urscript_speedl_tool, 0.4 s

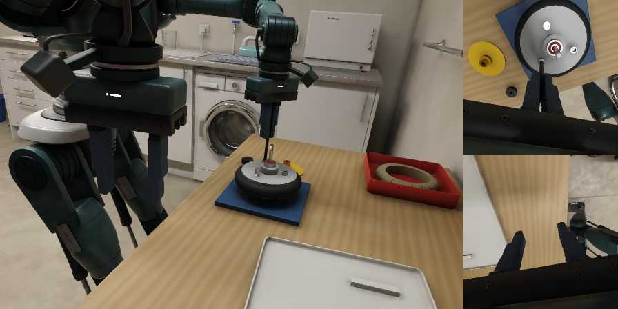R -101 178 322, -2 100 0, -98 -1 19, 49. L 94 228 691, -1 100 -1, -82 -1 -57, 5. Base. Camera 371, 2 38 92, 100 -6 0

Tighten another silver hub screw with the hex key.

speedl(in_tool([0.000, 0.000, 0.000, 0.00, 0.00, 0.00]), a=5) # right
rq_move(142) # right
speedl(in_tool([0.001, -0.001, -0.018, -0.01, 0.01, -0.01]), a=5) # left
rq_move(255) # left
set_base([0.000, 0.000, 0.000])
